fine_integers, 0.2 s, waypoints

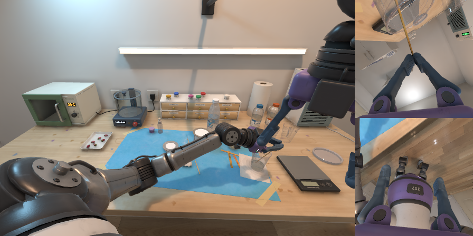R 371 67 353, 0 0 -100, 0 -100 0, 100. L 685 146 154, 74 -60 -29, 67 69 29, 0. Camera 102 66 519, 60 64 -48, 73 -69 0
37057,6719,35331,-31415,-14,1,10000,68504,14572,15434,8872,16442,-2569,0

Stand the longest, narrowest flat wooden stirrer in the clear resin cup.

37054,6702,35330,-31417,-5,0,10000,68426,14783,13936,8879,16454,-2562,0
